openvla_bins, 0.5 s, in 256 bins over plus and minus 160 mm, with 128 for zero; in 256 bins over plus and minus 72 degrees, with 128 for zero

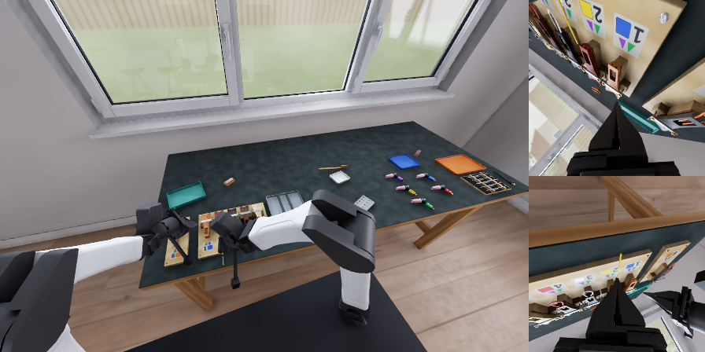R -153 265 668, -47 23 85, -88 -13 -45, 0. L -273 193 716, 21 -10 97, -71 67 22, 0. Camera 710, 0 -72 -69

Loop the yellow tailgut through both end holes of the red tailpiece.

125 131 132 129 129 130 0 128 128 128 128 128 128 0
